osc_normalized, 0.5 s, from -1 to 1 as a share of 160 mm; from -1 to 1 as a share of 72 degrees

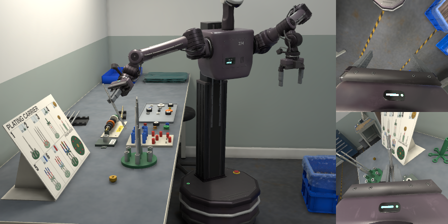R 335 -791 210, 59 -68 -44, -81 -51 -30, 10. L 506 77 231, 0 0 -100, 0 100 0, 110. Base. Camera 2021 -1296 659, -87 40 -28, 42 91 -1

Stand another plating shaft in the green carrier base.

[0.579, 0.065, 0.123, -0.142, 0.164, 0.259, 1.00, 0.000, 0.000, 0.000, 0.000, 0.000, 0.000, -1.00, 0.000, 0.000, 0.000]
